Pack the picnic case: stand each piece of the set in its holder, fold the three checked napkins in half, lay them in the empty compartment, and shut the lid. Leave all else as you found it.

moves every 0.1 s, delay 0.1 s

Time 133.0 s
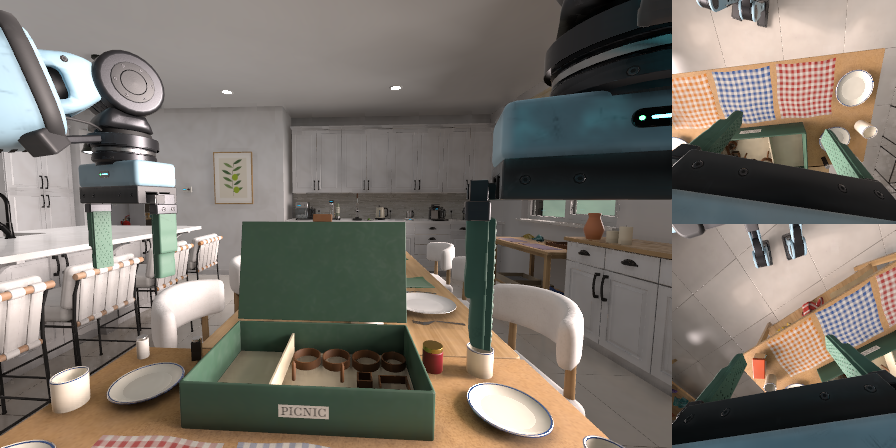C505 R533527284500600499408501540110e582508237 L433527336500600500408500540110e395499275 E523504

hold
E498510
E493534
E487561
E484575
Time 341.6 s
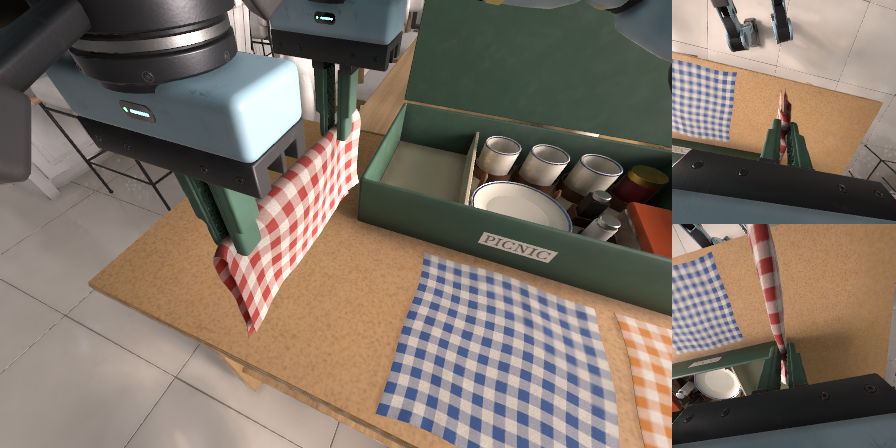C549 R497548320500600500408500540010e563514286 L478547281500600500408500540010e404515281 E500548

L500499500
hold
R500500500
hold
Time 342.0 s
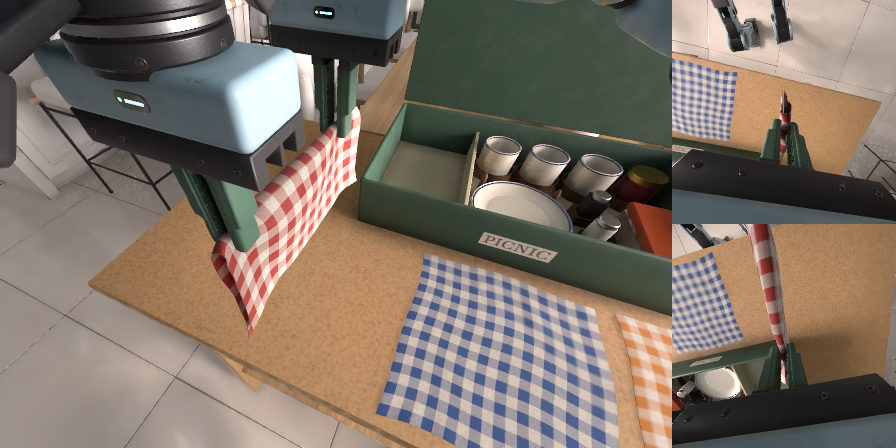C549 R497547320500600500408500540010e563514286 L478546281500600500408500540010e404515281 E500548

hold
hold
hold
hold
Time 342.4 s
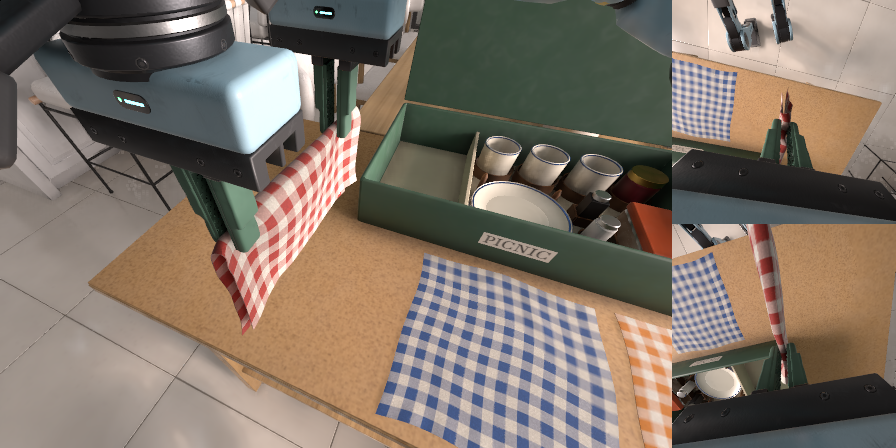C549 R497547320500600500408500540010e563514286 L478546281500600500408500540010e404515281 E500548

hold
hold
hold
hold
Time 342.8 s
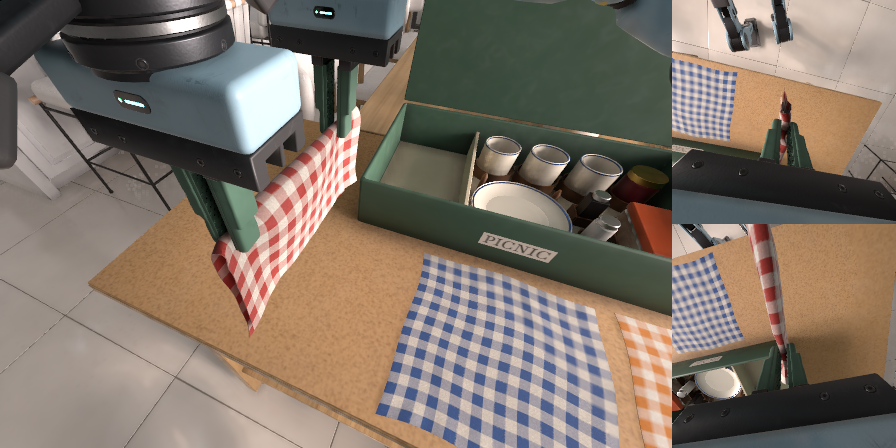C549 R497547320500600500408500540010e563514286 L478546281500600500408500540010e404515281 E500548

hold
hold
hold
hold
hold
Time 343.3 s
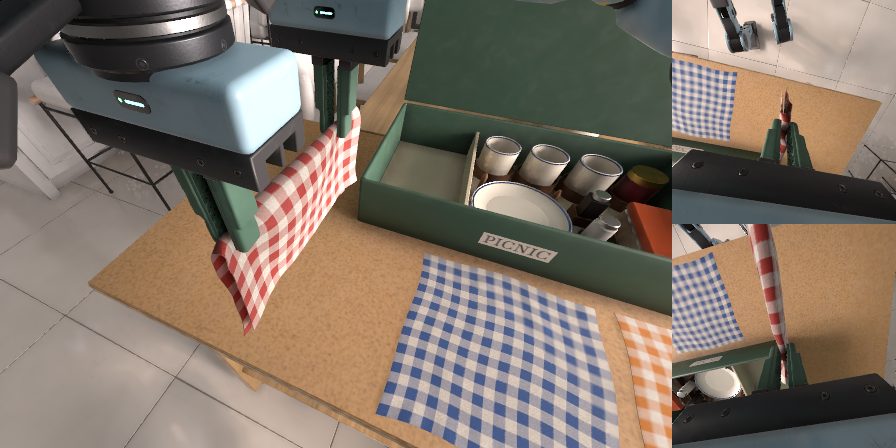C549 R497547320500600500408500540010e563514286 L478546281500600500408500540010e404515281 E500548

B506497500
B518492499
B532486499
B542482499
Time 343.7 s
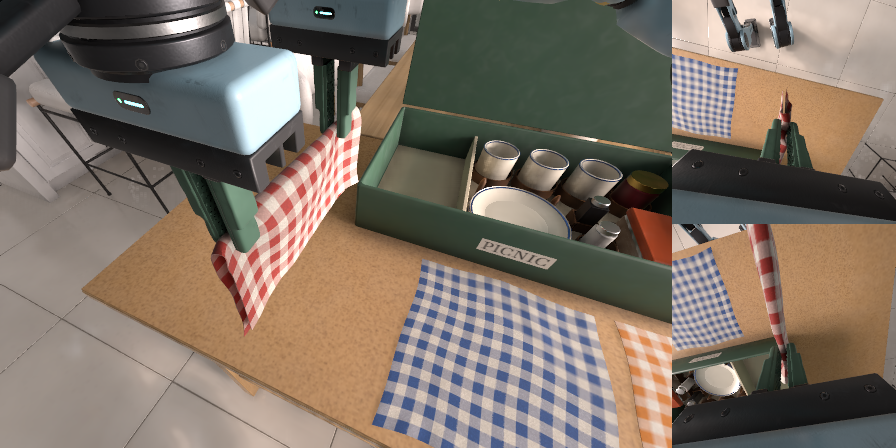C548 R497547320500600500408500540010e562514285 L479546281500600500408500540010e404515280 E500548

B546481500
B544482500
B535485500
B521491500
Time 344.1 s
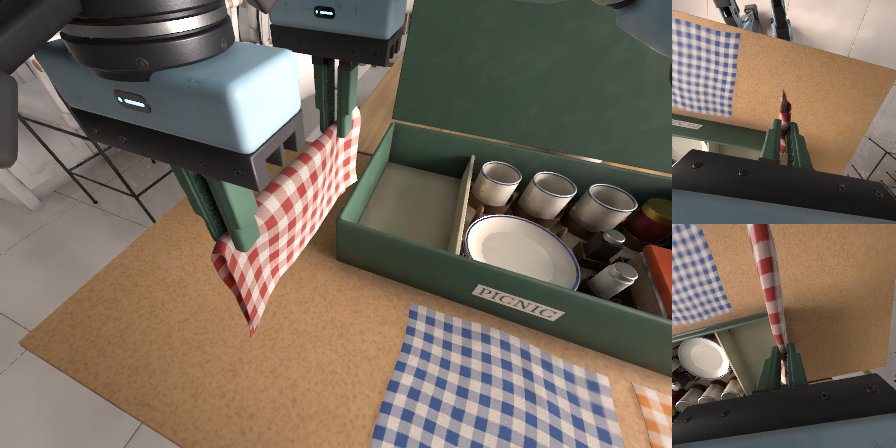C549 R497548320500600500408500540010e562514284 L478546281500600500408500540010e403514278 E500548

hold
hold
hold
hold
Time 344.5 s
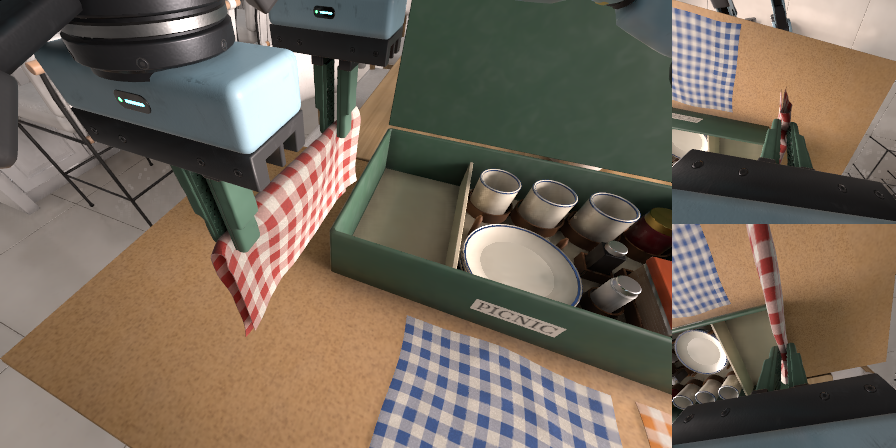C548 R497547320500600500408500540010e563514287 L479546281500600500408500540010e405515282 E500548

hold
hold
hold
L500500500
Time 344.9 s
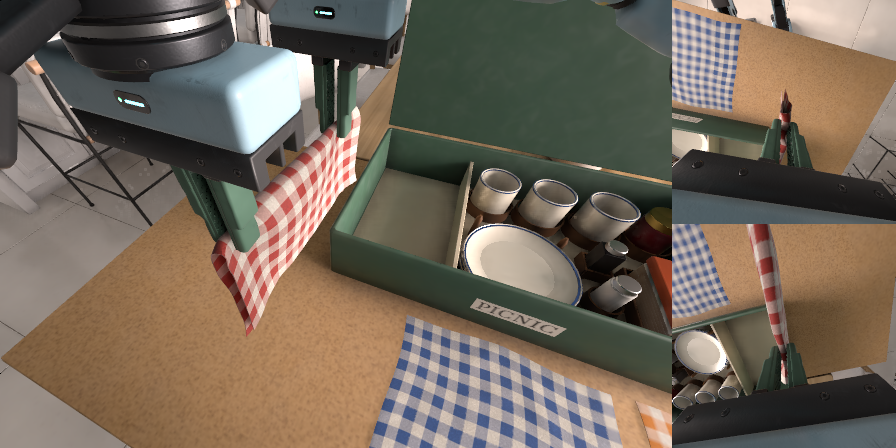C549 R497547320500600500408500540010e563514286 L478546281500600500408500540010e404515281 E500548

hold
hold
hold
hold
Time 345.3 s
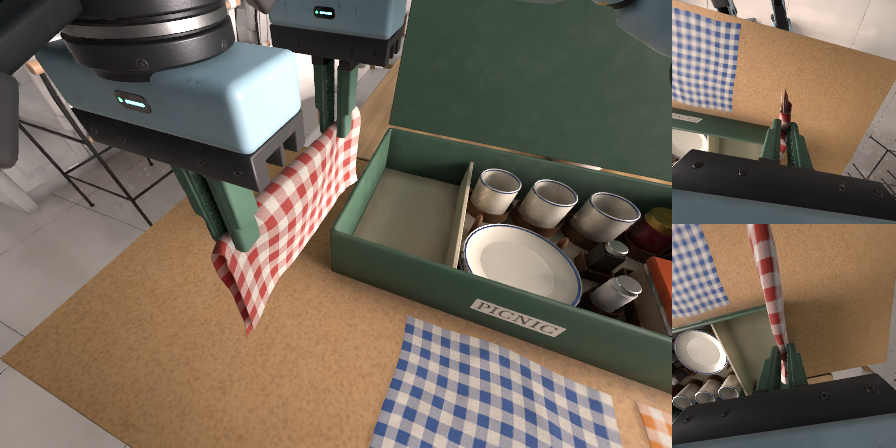C549 R497547320500600500408500540010e563514286 L478546281500600500408500540010e404515281 E500548

hold
hold
hold
R502494505 L503494504
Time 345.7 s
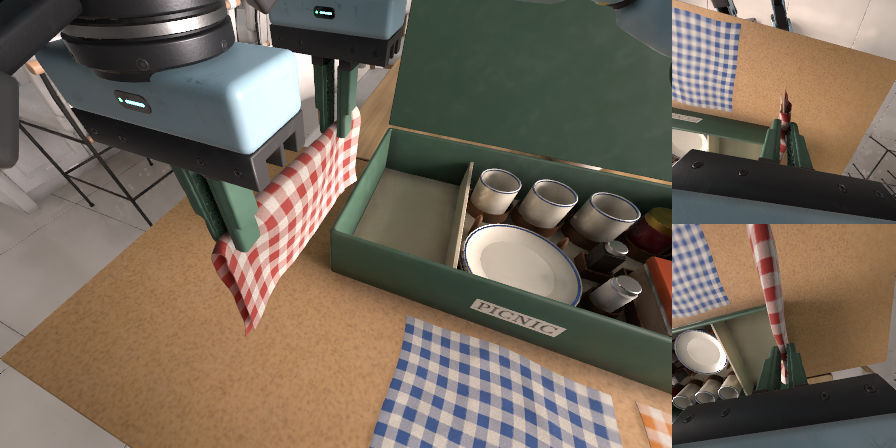C549 R497547320500600500408500540010e563514286 L478546281500600500408500540010e404515281 E500548

R504488510 L507488509
R510486514500499500500 L514486513
R518487516 L520487515500499499500
R525492517500500499500 L526493516500499498500
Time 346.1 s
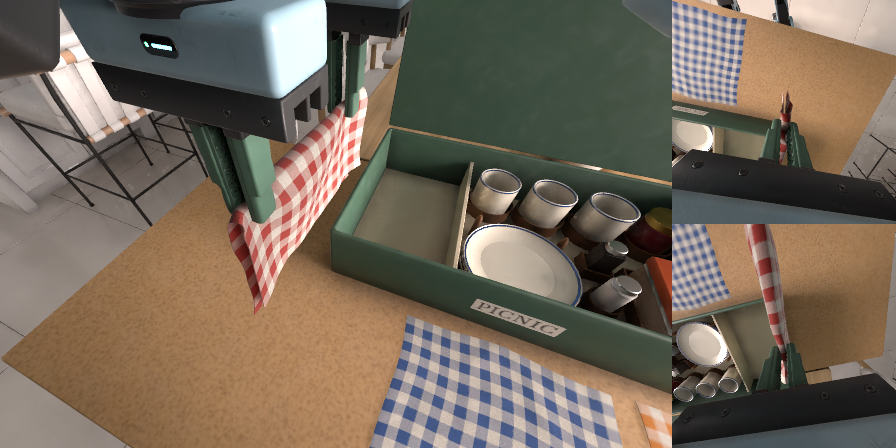C549 R500543325500600500408500539010e562512286 L483541285500600499408500540010e409513282 E500548

R529498517500500498500 L529498516500500498500
R530501516500500498500 L531500516e528497505
R531500515500500498500e513493496 L531500516500500498500e528497505
R531500515499500498500e512492496 L531500515500500498500e528499502
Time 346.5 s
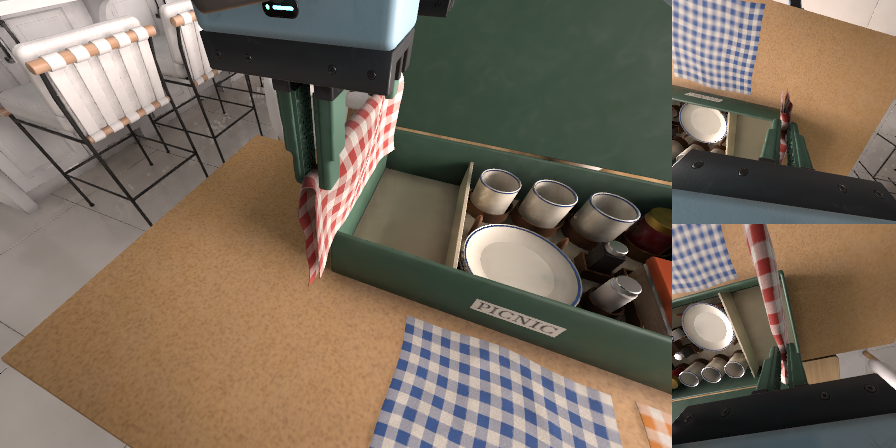C549 R513542332502600499408502539010e566512285 L496540292502600499408502539010e420511284 E500548

R531499516 L530501516499500498500e528499502
R530500516500500498500 L530500516499500498500e528500501
R530500515500500498500 L530500516500500498500
R530500515500500498500 L530500515500500498500
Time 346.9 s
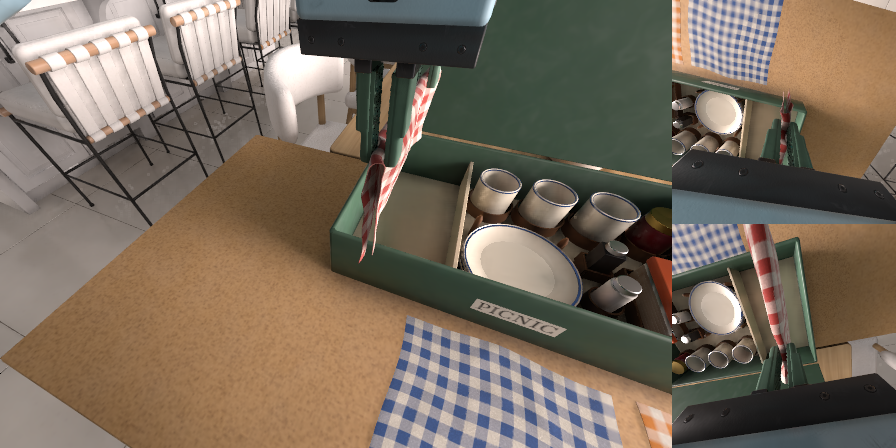C549 R526541339505600498408505539010e571510284 L509540299505600497408505539010e433511285 E500548

R531500515499500498500 L530500515500500498500
R528500514 L528500515500500498500
R524500512500500499500 L525500513
R519500510500500498500 L519500509
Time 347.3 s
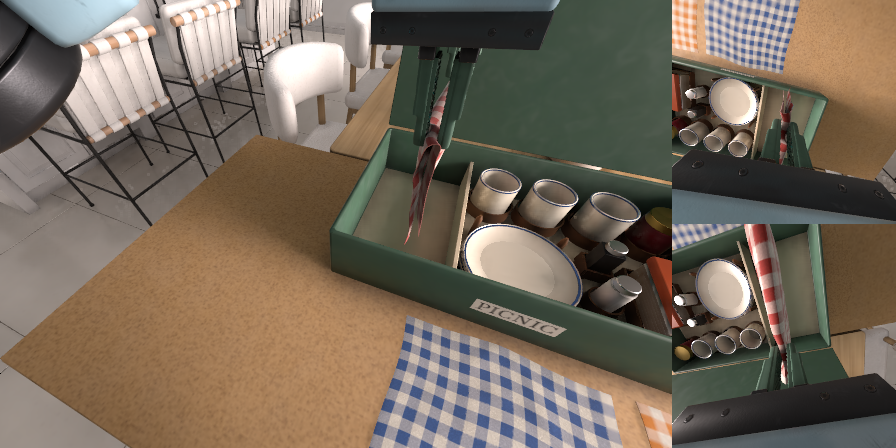C549 R539541345507600497408507539010e573511284 L522540305507600496408508539010e447511284 E500548

R512500506 L512499506501500499500
R505500503 L505499503
hold
hold
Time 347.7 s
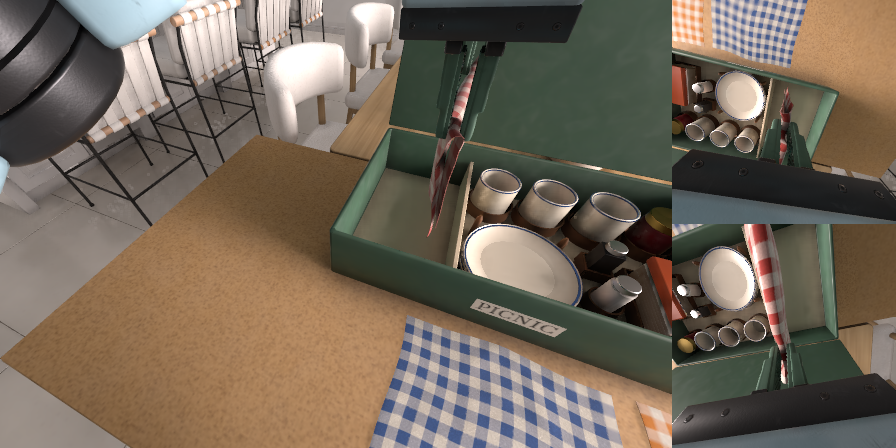C549 R544541348508600497408509539010e572511284 L527540308508600497408508539010e454511283 E500548

L500500500
hold
hold
R499500500
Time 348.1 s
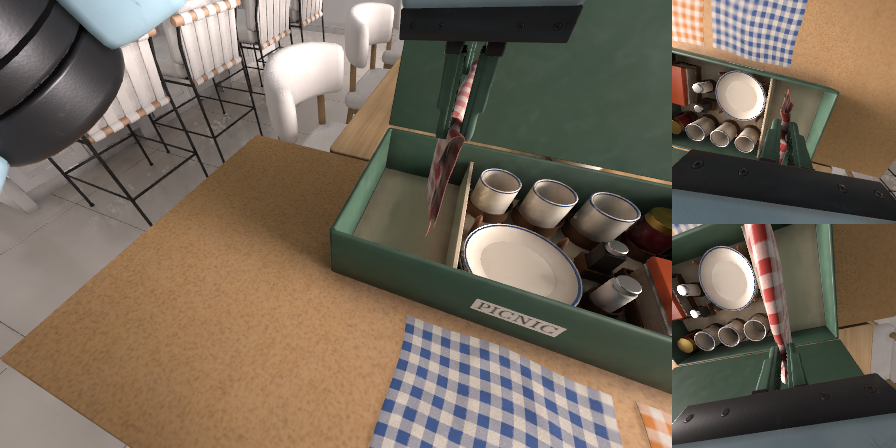C549 R544541348508600497408509539010e572511284 L527540308508600497408508539010e454511283 E500548

hold
R499500500
hold
hold
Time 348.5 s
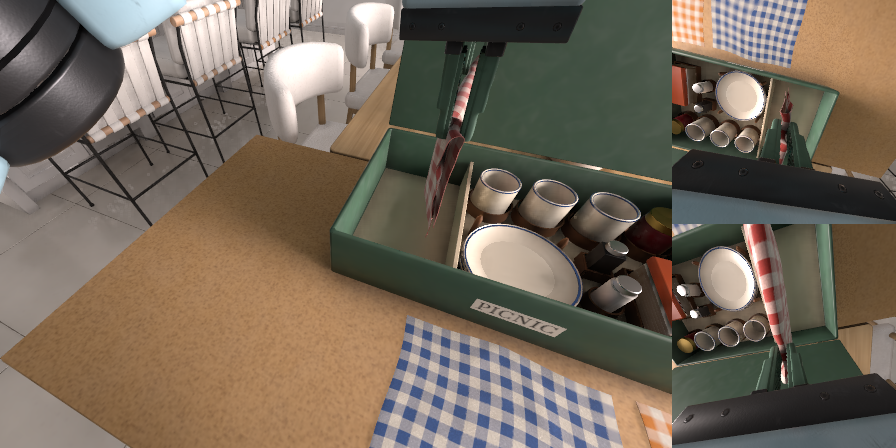C549 R543541348508600497408509539010e572511284 L527540308508600497408508539010e454511283 E500548

hold
hold
hold
hold
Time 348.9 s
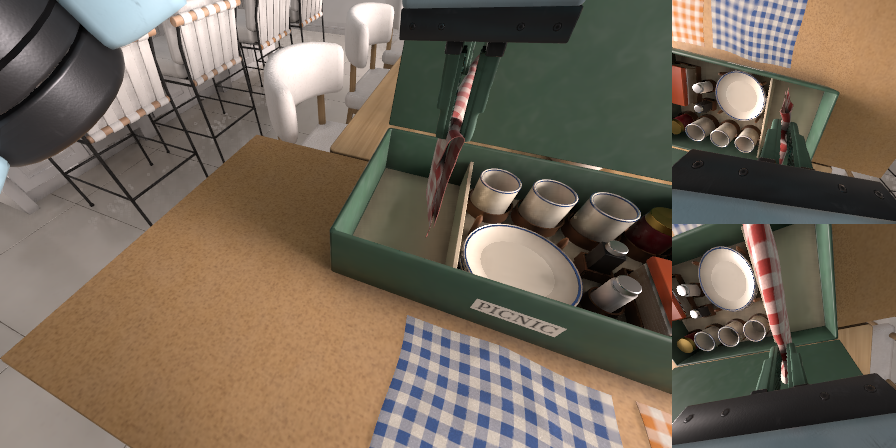C549 R543541348508600497408509539010e572511284 L527540308508600497408508539010e454511283 E500548

hold
hold
hold
R501505501 L500505501
R501510502 L501511502
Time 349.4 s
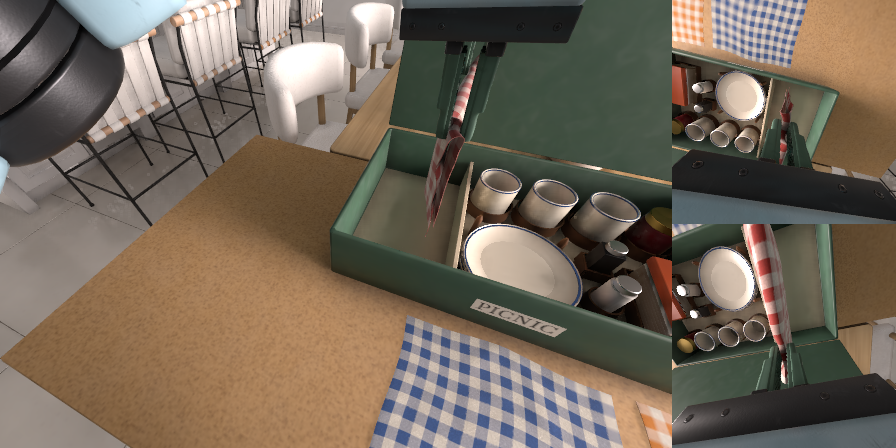C549 R543541348508600497408509539010e572511284 L527540308508600497408508539010e454511283 E500548

R502516502 L502517502499500499500
R502520501499500499500 L502520501499500498500
R502522500499500498500 L502522500499500498500
R502522500499500498500 L501521500499500498500
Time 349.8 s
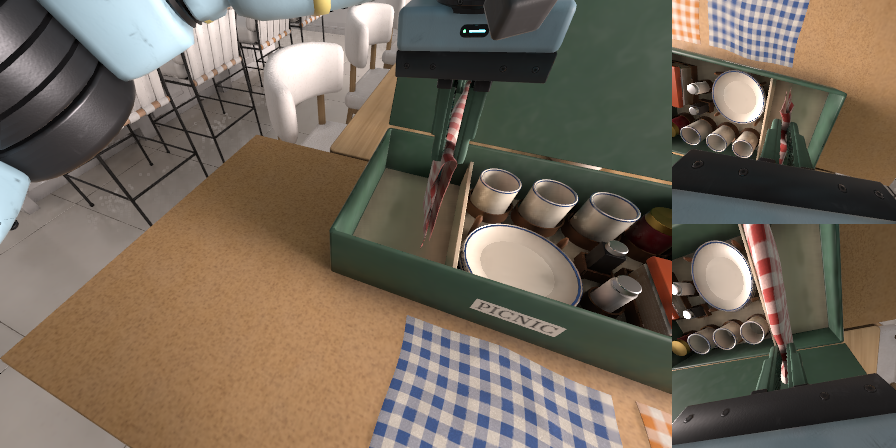C549 R544549348509599496408510539010e575514285 L528548308510599496409510539010e453515285 E500548

R503521499499500498500 L502521499499500498500
R503521499499500498500 L503521499499500498500
R504521498499500498500 L505521498
R506520497 L507520497500500499500
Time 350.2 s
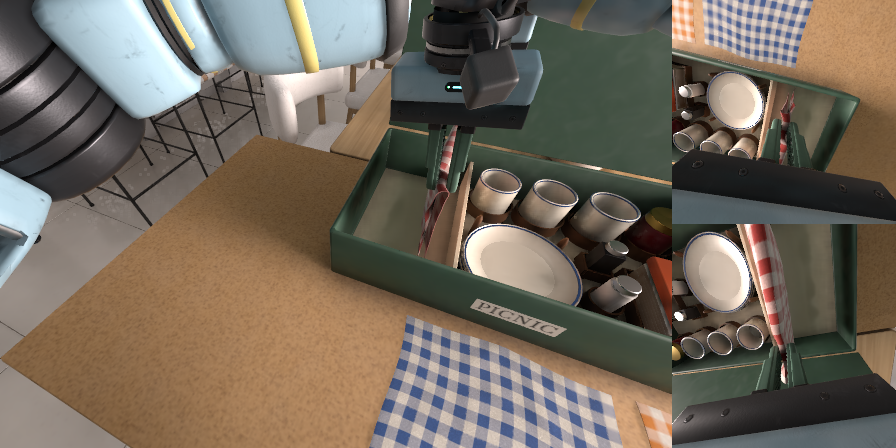C549 R546559348513599495409514539010e578519286 L529558308512599494409514539010e450521287 E500548

R508520497500500499500 L508520496499500499500
R509519497 L509520497
R508518497 L508518497500500499500
R507516497 L507515497
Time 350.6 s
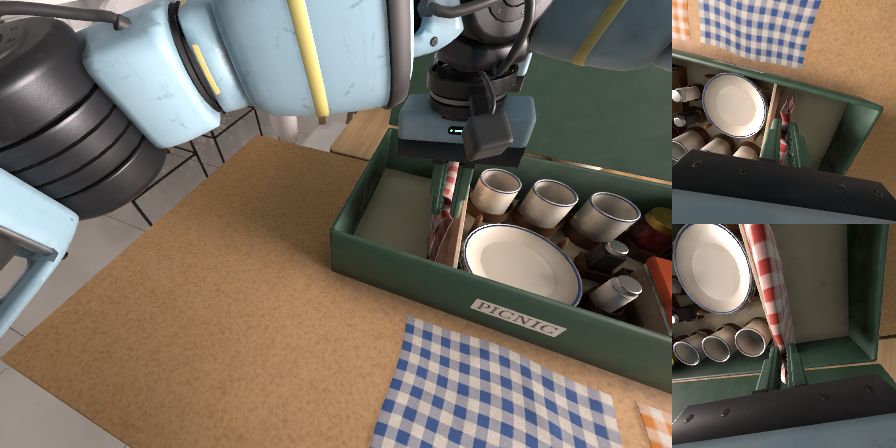C549 R549567346514599494409515539010e583523286 L532566306514599494409515539010e451526288 E500548

R504512498499500499500 L504512498
R502509499 L502509499
R498506501500500500500 L498506501
R495504502501500501500 L494504502e493498501
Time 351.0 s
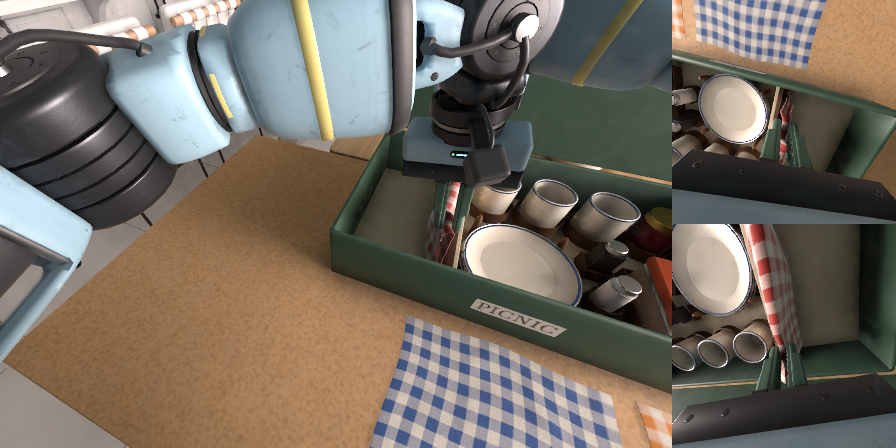C549 R550573346515599494409516538010e586526286 L534571305514599494409515539010e452529288 E500548

R492504504 L491505503500499501500
R490506504501500501500 L490506504
R489508504 L490508505500500501500
R489508505500500502500 L490508505501501502500
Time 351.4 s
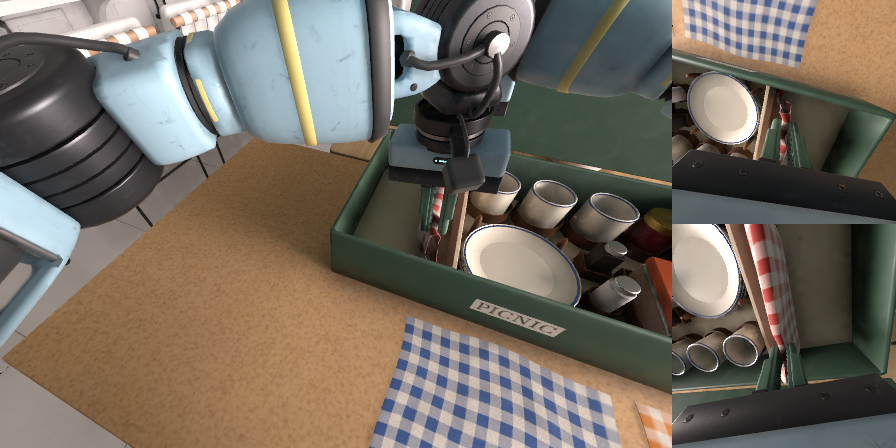C549 R547575347513599495409514539010e584527287 L530574307513599494409515538010e449530289 E500548

R490508505501500502500 L489508504501500502500
R491508504501500502500 L490508504501500502500
R490509504501500502500 L491509504
R490510504501500502500 L491510504500500502500
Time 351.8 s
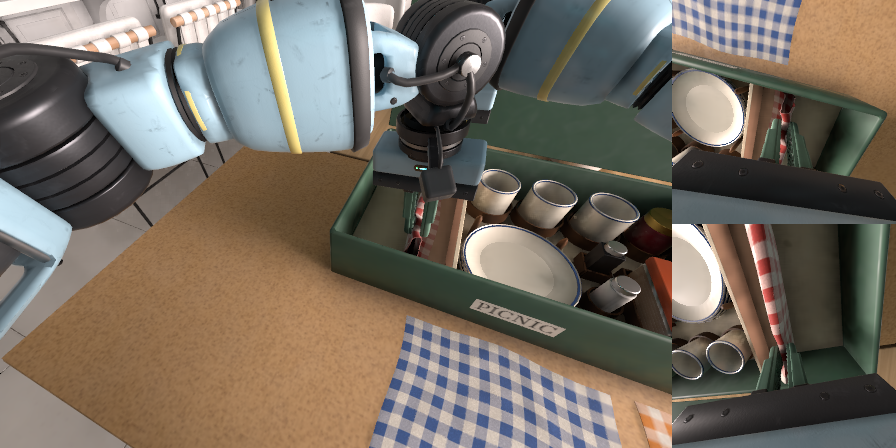C549 R542579349510599496409511539010e581529288 L526578309510599496409511539010e446531290 E500548

R491510504501500502500 L491510504501500502500
R492510504 L491510503501500502500
R492510503501500502500 L492511503501500502500
R492511503501500502500 L492511503501500502500
